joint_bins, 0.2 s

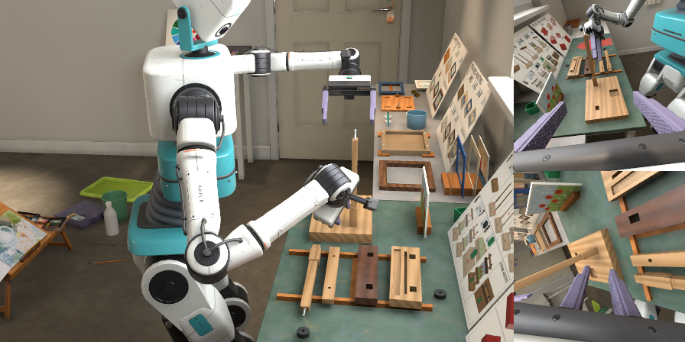R joints -5 45 4 124 -95 77 70, 383 -181 121, 25 72 -65, -60 -41 -68, 36. L joints 76 50 -74 65 140 -92 90, 495 195 236, -23 -83 -50, -96 27 0, 128. Torso joints 345. Base. Camera 62 -1485 796, 8 92 -38, 99 -11 -4

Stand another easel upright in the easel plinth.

116 128 137 130 130 126 94 71 128 128 128 128 128 128 128 255 128 128 128 128
